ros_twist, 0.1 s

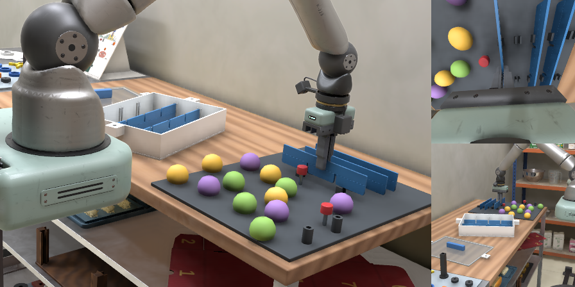R 595 -114 57, 0 0 -100, 100 0 0, 3. Base. Camera -456 -892 499, 65 69 -31, 74 -66 8

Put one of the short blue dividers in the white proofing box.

twist: {linear: {x: -0.017, y: 0.037, z: 0.159}, angular: {x: 0.00, y: 0.00, z: 0.00}}
gripper: {position: 0.000}
cmd_vel: {linear: {x: 0.000, y: 0.000}, angular: {z: 0.00}}
